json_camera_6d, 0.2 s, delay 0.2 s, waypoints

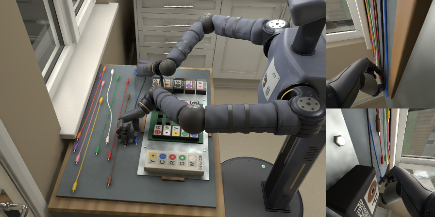R -89 -173 1503, -2 -8 100, -100 0 -2, 11, tips 14 28 124, 15 65 126, 6 44 74, -10 40 66, -21 39 59. L -147 126 1216, -11 98 -20, 99 10 -6, 11, tips 13 -29 124, 15 -65 125, 6 -44 74, -10 -40 66, -21 -39 60. Base. Camera 977, 1 -70 -71
{"right": {"position": [-0.089, -0.173, 1.503], "rotation": [0.002, 0.997, 0.076, -1.000, 0.004, -0.021], "gripper": 0.011, "thumb": [0.014, 0.028, 0.124], "index": [0.015, 0.065, 0.126], "middle": [0.006, 0.044, 0.074], "ring": [-0.010, 0.040, 0.066], "little": [-0.021, 0.039, 0.059]}, "left": {"position": [-0.147, 0.126, 1.216], "rotation": [0.036, 0.200, 0.979, 0.994, 0.096, -0.056], "gripper": 0.011, "thumb": [0.013, -0.029, 0.124], "index": [0.015, -0.065, 0.125], "middle": [0.006, -0.044, 0.074], "ring": [-0.010, -0.040, 0.066], "little": [-0.021, -0.039, 0.060]}, "base": [0.000, 0.000, 0.000]}

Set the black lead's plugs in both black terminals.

{"right": {"position": [-0.092, -0.172, 1.503], "rotation": [0.004, 0.997, 0.075, -1.000, 0.006, -0.019], "gripper": 0.003, "thumb": [0.016, 0.033, 0.124], "index": [0.016, 0.058, 0.126], "middle": [0.007, 0.044, 0.075], "ring": [-0.010, 0.041, 0.067], "little": [-0.021, 0.039, 0.059]}, "left": {"position": [-0.147, 0.135, 1.224], "rotation": [0.059, 0.190, 0.980, 0.994, 0.085, -0.076], "gripper": 0.000, "thumb": [0.015, -0.035, 0.124], "index": [0.016, -0.060, 0.125], "middle": [0.006, -0.044, 0.074], "ring": [-0.010, -0.040, 0.066], "little": [-0.022, -0.039, 0.059]}, "base": [0.000, 0.000, -0.001]}
